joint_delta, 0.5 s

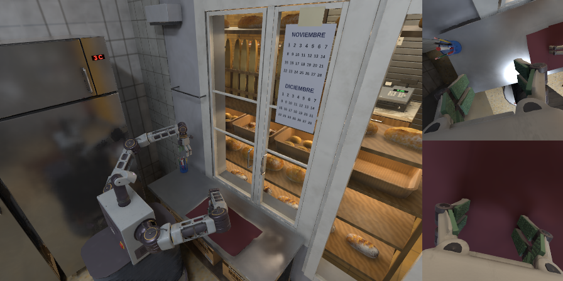R joints 100 36 -119 94 -83 66 55, 580 -152 611, 0 0 -100, 0 -100 0, 94. L joints 124 35 -112 67 116 -100 29, 660 271 972, 0 0 -100, 0 -100 0, 90. Torso joints 89. Camera -208 -1002 1944, 59 64 -50, 72 -69 -4

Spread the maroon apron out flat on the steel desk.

R502500502500502504499491
